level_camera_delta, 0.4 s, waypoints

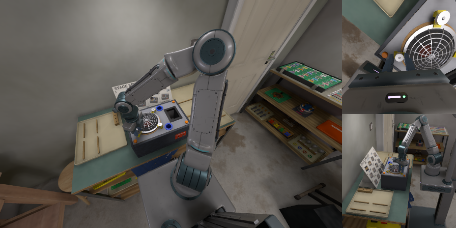R -184 548 330, 0 100 0, 29 0 96, 29. Base. Camera 1599, 0 77 64, 100 0 0

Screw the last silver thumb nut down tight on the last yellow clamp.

R500500500500534500494 B500500500
